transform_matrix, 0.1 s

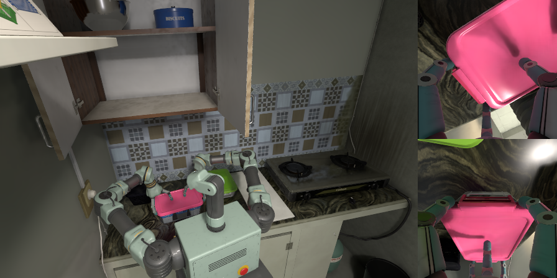R 547 -98 962, 1 21 -98, -83 55 10, 125, tips 0 -72 146, 61 34 147, -60 35 147. L 562 124 962, -1 -20 -98, -7 -98 20, 126, tips 0 70 147, 61 -37 146, -61 -38 146. Base. Camera -496 231 1864, 83 -35 -43, -41 -91 -4
right matrix: -0.560 -0.828 0.015 0.547 -0.809 0.551 0.207 -0.098 -0.180 0.104 -0.978 0.962; gripper: 0.125; thumb: 0.000 -0.072 0.146; index: 0.061 0.034 0.147; middle: -0.060 0.035 0.147
left matrix: 0.998 -0.065 -0.015 0.562 -0.067 -0.977 -0.200 0.124 -0.001 0.201 -0.980 0.962; gripper: 0.126; thumb: 0.000 0.070 0.147; index: 0.061 -0.037 0.146; middle: -0.061 -0.038 0.146
base: 0.000 0.000 0.000

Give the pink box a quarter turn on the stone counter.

right matrix: -0.299 -0.953 -0.047 0.560 -0.937 0.284 0.202 -0.093 -0.179 0.105 -0.978 0.962; gripper: 0.124; thumb: 0.000 -0.069 0.146; index: 0.061 0.035 0.147; middle: -0.061 0.035 0.146
left matrix: 0.976 0.215 0.041 0.512 0.219 -0.954 -0.205 0.123 -0.005 0.209 -0.978 0.962; gripper: 0.124; index: 0.060 -0.035 0.146; middle: -0.061 -0.034 0.146
